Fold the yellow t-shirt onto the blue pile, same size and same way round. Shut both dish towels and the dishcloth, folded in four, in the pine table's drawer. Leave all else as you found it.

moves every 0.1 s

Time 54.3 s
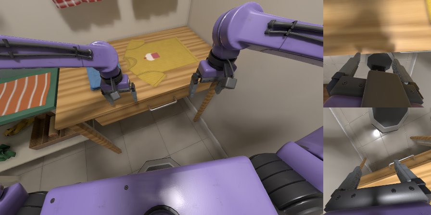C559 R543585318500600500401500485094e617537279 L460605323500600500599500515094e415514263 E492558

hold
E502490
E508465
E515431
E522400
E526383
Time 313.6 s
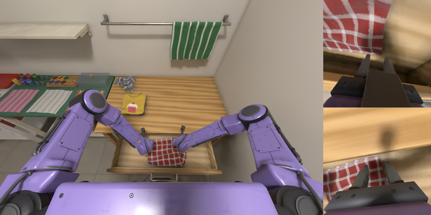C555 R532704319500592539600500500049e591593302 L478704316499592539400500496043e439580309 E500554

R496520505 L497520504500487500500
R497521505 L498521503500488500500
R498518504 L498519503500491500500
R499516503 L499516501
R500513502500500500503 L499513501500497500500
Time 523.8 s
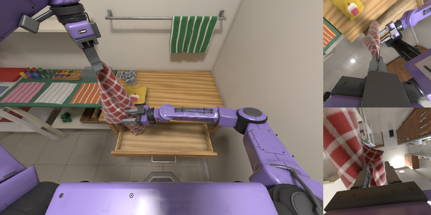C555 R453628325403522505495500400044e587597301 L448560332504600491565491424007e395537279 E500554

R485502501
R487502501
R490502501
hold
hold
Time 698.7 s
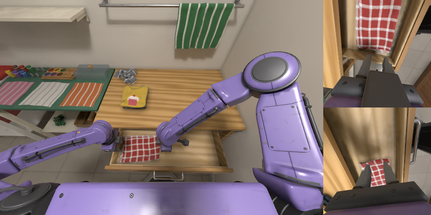C555 R509659298497600507500507400036e569545303 L442659297503600504500504400036e371587250 E500554

R547476538502500498505 L474476538501499502505e500495502
R550477541502500498500 L472477541
R548479539 L473479539500500502500
R541484533501500498500 L477483534
R529489523 L484488524
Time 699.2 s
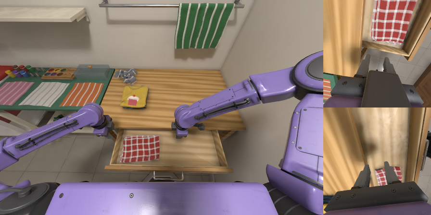C555 R527650313499600509500509400041e589540296 L431650313501600504500504400041e371586252 E500554

R516494513501500499500 L491494513501500501500
hold
hold
hold
hold
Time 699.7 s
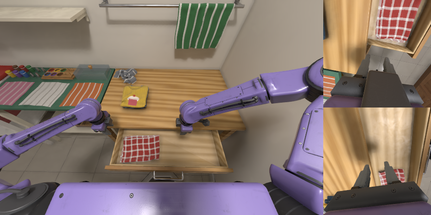C555 R531649316500600510500510400041e593539294 L429649316500600505500505400041e371586253 E500554

R500498500 L500498500
R500492500e502495500 L500492500e500491500
R500483500e503486500 L500483500e500483500
R500474500e503477499 L500474500e500474500
R501468500e502471498 L501468499e500472500
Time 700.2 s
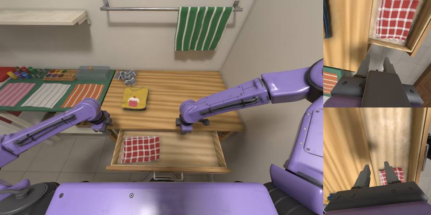C555 R531648316500600510501510400041e594540293 L429648316500600505500505400041e371586253 E500555

R501468500e501470498 L501468500e500471500
R500469500e501470499 L500469500e500471500
R500471500e500471500 L500471500e500471500
R500472500e499472500 L500472500e500471500
R500476500e499474502 L500476500e500473500
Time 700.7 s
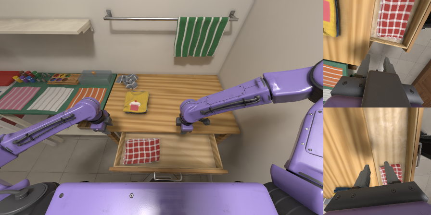C555 R532647316500600510501510400041e594540293 L429647316500600505500505400041e371586253 E500554

R500484500e498481503 L500483500e500479500
hold
hold
R500499500
hold
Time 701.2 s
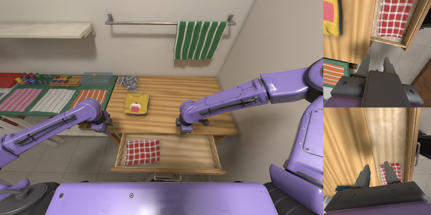C555 R532649316500600510500510400041e593540294 L429648316500600505500505400041e371585253 E500554

hold
hold
R503492509502500500500 L506492507502500500500
R506483519505499500500 L513484517505499500500
R511471533509499501500 L523472529509499499500
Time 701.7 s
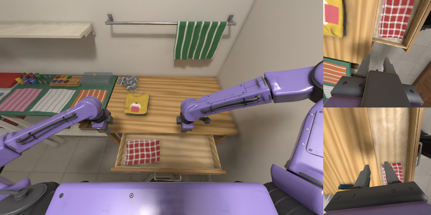C555 R533645320500599513501513401041e594539293 L431645319500600508501508400041e372586254 E500554

R514463541511498501500e520489482 L530463538512499499500e512507532
R517458547513498501500e522491480 L534457543514499500500e516507538
R517455549514498501500e521493481 L536455545515499500500e519507541
R517455551514498501500 L537455545515499500500e523507543
R517454551514498501500 L536455545515499499500e525505542
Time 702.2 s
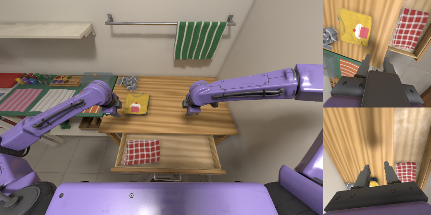C555 R539629339497595530503530405041e602535285 L445629336500596527502527404041e378590269 E500554

R517454551514498501500 L536454545515499499500e527501542
R517454550514498501500 L536454545515499499500e530500541
R517454550514498501500 L536454545515499500500
R517454550514498501500 L536454545515499500500
R517453550514499501500 L536454545515499500500
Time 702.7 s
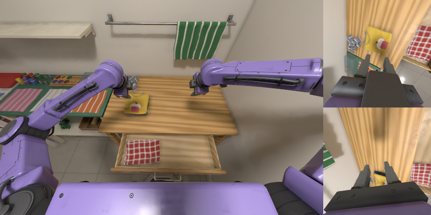C555 R546610359495588548505548412041e607535280 L459610355500589545504545411041e390589286 E500554

R517453550514499501500 L536454545515499499500e536492533
R516453550514498501500 L535454545515499499500e538491531
R517454550514498501500 L535453544515499499500e539491528
R517454549514498501500 L536453544515499499500e540487526
R517453549515498501500 L536453544516499499500e542485524
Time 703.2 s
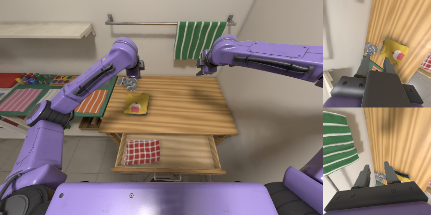C555 R552591380492577563507564423041e608535280 L474591373500578562506562422041e406584299 E500554

R517453549515498501500 L536454545516499499500e542484521
R516452549515498501500 L535453545516499500500e542482518
R516453549514498501500 L535453545516499500500e544479516
R516453549514498501500 L535453544516499500500e543476513
R516452549514498501500 L535453544516499499500e545474510
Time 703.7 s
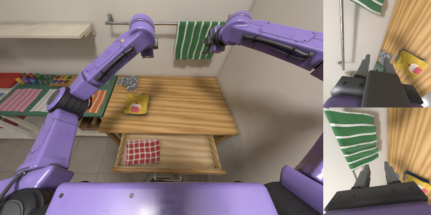C555 R559572400489563577508577437041e606537283 L488572391499564577507577436041e424576307 E500554

R516454548514498501500 L534454543515500499500e545473507
R514461540512499501500 L529460536513500499500e538477503
R510470531510499501500 L522469528511500500500
R506481519 L512481517
hold
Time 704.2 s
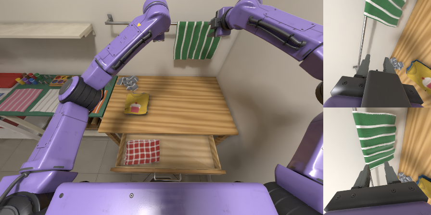C555 R564559413487552584508585448041e601539289 L498559403499552585508585448041e439566308 E500554

R500496502502500500500
R499499500
hold
hold
B503500498
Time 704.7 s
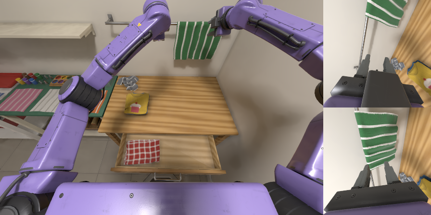C555 R564558414487551585508586449041e601539289 L498558404499551586508586449041e440566308 E500554

L500500500 B514500493
B528500486
B542499478
R502506508 L502505508 B551499473
B557498471
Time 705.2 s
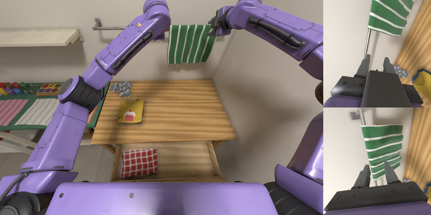C555 R564558414487551585508586449041e600539287 L498559404499551586508586449041e439566305 E500555

B558498471
B554499472
R500497496 B545499478
B534499483
R498497496 L498498496 B519500490
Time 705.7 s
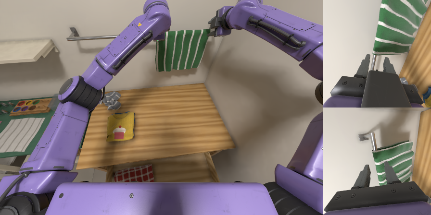C555 R564559413487552585508586449041e601539287 L499559403499552586508585449041e440566306 E500554

hold
hold
hold
hold
hold
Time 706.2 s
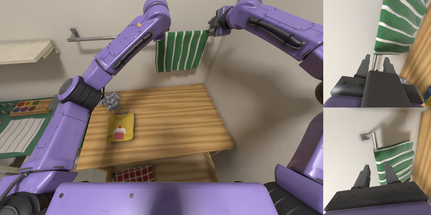C555 R564558414487551585508586449041e601539290 L498558404499551586508586449041e440566309 E500555

hold
hold
hold
hold
R500501502 L500501503
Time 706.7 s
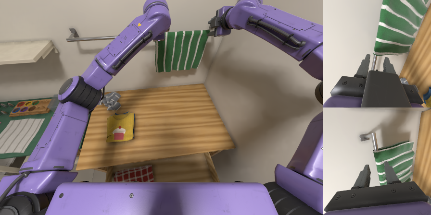C555 R564558414487551585508586449041e601539290 L498558404499551586508586449041e440566309 E500555

R501506508 L501505509
R501510514 L502508515
R501512517 L502510518
R501511518 L502510520
R501512517 L501510520501499500500
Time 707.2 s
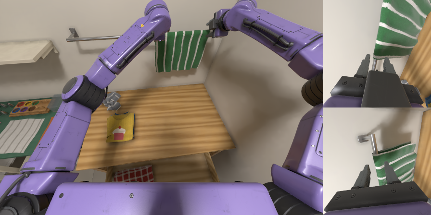C555 R564562419487552585508586449041e598542292 L499562410499552586508585449041e443565308 E500554

R501510515 L502509517
R501508511 L502507513
R501505507
L500501503
hold
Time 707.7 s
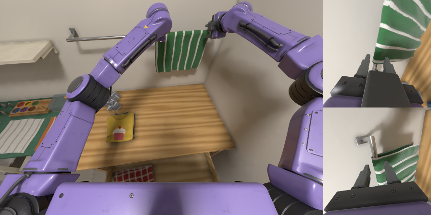C555 R564565423487551585508586449041e594545296 L499564414498551586508586449041e447564308 E500554

hold
hold
hold
R500501502 L500502502
R500502504 L499503504
R499503506 L499504507
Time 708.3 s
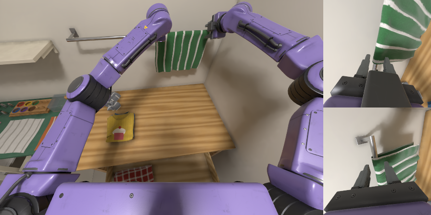C555 R564565423487551585508586449041e594545296 L499565414498551586508586449041e447565308 E500554

R499505508 L498506510
R498505509 L498507512
R498506510 L498507512
R498506510 L498507512
R498506509 L498507512
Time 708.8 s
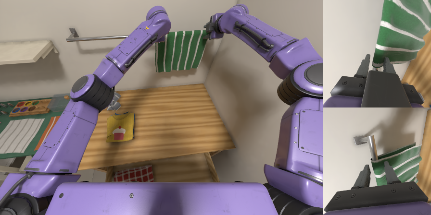C555 R564567427487552585508586449041e590548299 L499567419498551586508586449041e451564307 E500554

R499505508 L498506510
R499503506 L499504507
R499502504 L499502504
hold
hold
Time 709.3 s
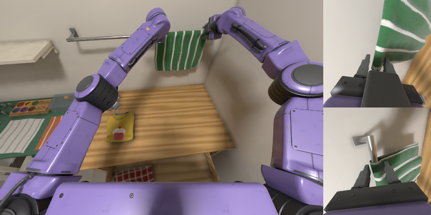C555 R564569429487552585508586449041e587550301 L498569422498551586508586449041e455563307 E500554

hold
hold
hold
hold
hold
